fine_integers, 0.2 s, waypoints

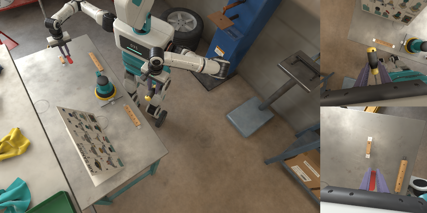R 274 -483 126, 1 -1 -100, -89 45 -1, 18. L 317 228 328, 0 0 -100, 0 -100 0, 32. Base. Camera 824 468 1203, -44 -16 -88, -49 87 8
27392,-48314,12603,16496,-26735,210,1819,31687,22769,32770,-31404,29,-22,3176,0,0,0

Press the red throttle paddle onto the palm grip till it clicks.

28097,-42697,14203,16525,-26760,25,8,31688,22775,32816,-31410,35,-14,0,-2,-5,-5
